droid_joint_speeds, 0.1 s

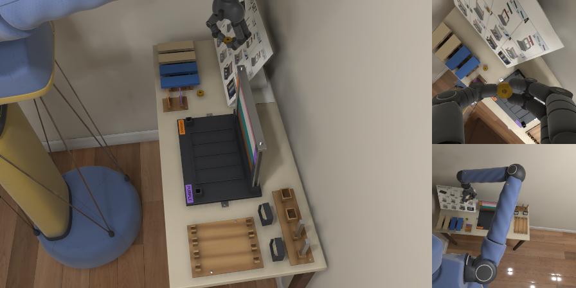R joints 115 20 -124 107 -60 15 -138, 736 -40 1169, 1 1 -100, 67 -74 0, 17, tips 0 -22 158, 15 17 160, -15 17 160. Torso joints 907. Base. Camera 455 -1075 2066, 13 57 -81, 97 -22 0

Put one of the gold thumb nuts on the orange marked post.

[0.19, 0.37, -0.18, 0.12, -0.01, 0.00, -0.76, 0.99, 0.000, 0.000, 0.000, 0.000, 0.000, 0.000, 0.000, 0.000, 0.000, 0.000, 0.000, 0.000, 0.00]
